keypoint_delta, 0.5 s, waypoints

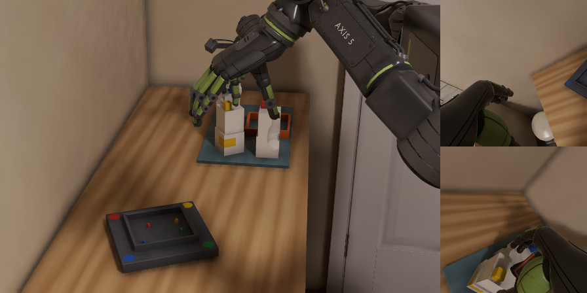R 23 655 1670, 0 100 1, -41 -1 91, 72, tips 15 3 125, 24 90 126, 6 90 125, -10 40 66, -22 39 60. L 26 414 980, 0 100 0, 100 0 6, 96, tips 15 12 123, 21 -106 124, 4 -106 125, -13 -107 122, -28 -104 102. Base. Camera 823, 0 43 90, 100 0 0

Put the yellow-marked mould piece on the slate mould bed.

R499541499495499512507499487t500507500i500493500m500491500r500500499l500500500 L500500500 B500500500
